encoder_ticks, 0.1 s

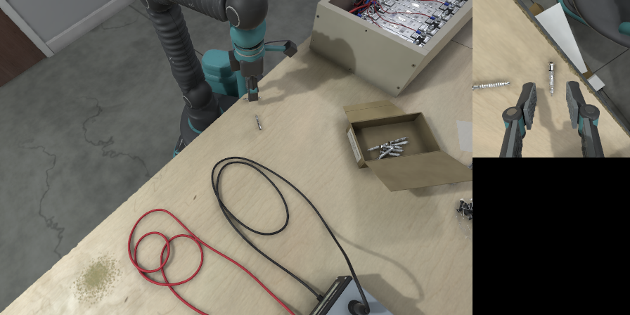R joints -63 -10 89 0 101 125, 215 302 41, 0 0 -100, -89 -46 0, 33. Torso joints 84. Camera 648 471 592, -38 -23 -90, -34 94 -10
1331,1939,3055,2046,3199,3475,33,84

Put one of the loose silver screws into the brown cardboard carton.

1329,1941,3059,2050,3193,3487,33,84
